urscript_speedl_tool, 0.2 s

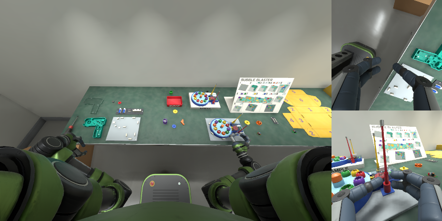R 542 758 335, 37 1 93, 93 -2 -37, 15, tips 0 -16 130, 12 16 131, -12 15 131. L -482 651 192, 0 100 0, -34 0 94, 25, tips 0 22 146, 12 -21 147, -12 -21 147. Base. Head 0 54. Camera 1565, 0 81 58, 100 0 0

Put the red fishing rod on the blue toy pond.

speedl(in_tool([0.074, 0.075, -0.122, 0.01, -0.39, 0.02]), a=5) # right
rq_move(226) # right
set_thumb([0.000, 0.000, 0.000]) # right
set_index([0.000, 0.000, 0.000]) # right
set_middle([0.000, 0.000, 0.000]) # right
speedl(in_tool([0.000, 0.000, 0.000, 0.00, 0.00, 0.00]), a=5) # left
rq_move(204) # left
set_thumb([0.000, 0.000, 0.000]) # left
set_index([0.000, 0.000, 0.000]) # left
set_middle([0.000, 0.000, 0.000]) # left
set_base([0.000, 0.000, 0.00])
set_head([0.00, 0.00])
